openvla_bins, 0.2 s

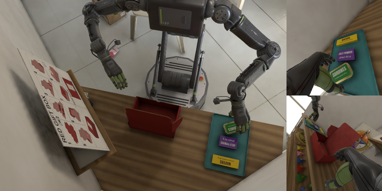R -121 -76 1515, 24 71 67, 52 49 -70, 79, tips 15 0 125, 21 94 125, 4 94 126, -12 95 121, -28 95 107. L 465 144 1430, 10 41 91, -28 -86 42, 80, tips 15 1 124, 21 -94 126, 4 -94 125, -13 -95 122, -28 -96 107. Base. Camera 2315, -9 -40 -91

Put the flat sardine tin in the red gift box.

128 128 128 128 128 128 210 128 128 128 128 128 128 128 128 128 128 128 128 128 128 128 129 130 131 128 128 129 213 128 128 128 128 128 128 128 128 128 128 128 128 128 128 128 128 128 128
